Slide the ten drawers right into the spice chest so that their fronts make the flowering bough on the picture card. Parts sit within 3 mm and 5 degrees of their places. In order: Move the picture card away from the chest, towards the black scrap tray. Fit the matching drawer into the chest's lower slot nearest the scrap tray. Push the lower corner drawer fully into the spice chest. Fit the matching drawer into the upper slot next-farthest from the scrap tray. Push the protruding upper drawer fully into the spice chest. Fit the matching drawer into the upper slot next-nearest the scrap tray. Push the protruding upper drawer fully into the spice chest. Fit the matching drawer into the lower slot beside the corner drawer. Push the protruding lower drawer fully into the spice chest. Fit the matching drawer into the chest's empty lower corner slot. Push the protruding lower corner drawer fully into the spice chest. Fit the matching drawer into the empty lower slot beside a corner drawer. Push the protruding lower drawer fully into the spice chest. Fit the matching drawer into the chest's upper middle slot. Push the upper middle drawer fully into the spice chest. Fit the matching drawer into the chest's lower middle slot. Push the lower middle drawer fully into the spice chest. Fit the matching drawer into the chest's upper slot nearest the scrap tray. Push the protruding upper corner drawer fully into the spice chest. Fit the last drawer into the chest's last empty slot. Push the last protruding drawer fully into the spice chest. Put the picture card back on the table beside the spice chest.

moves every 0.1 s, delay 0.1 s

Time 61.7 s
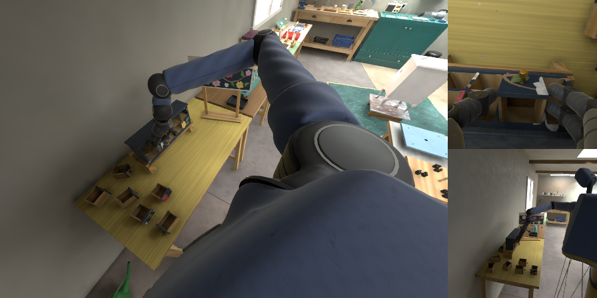C553 R411661386466592519453501412077t500449677i515549678m485549678e536558413

R535509491498501497500
R535508500
R528507511499500498500
R519505518e528499497
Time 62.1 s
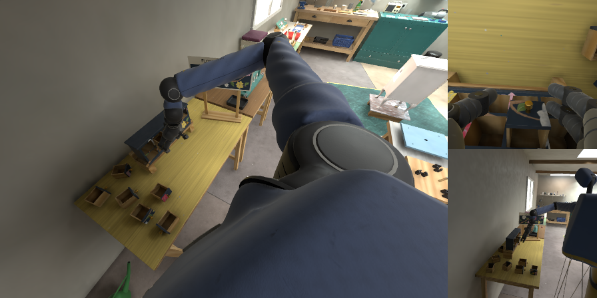C553 R425665383469594517453500412077t500449677i515549678m485549678e547559413

R506502518
R495499514
R487497511
R482494509
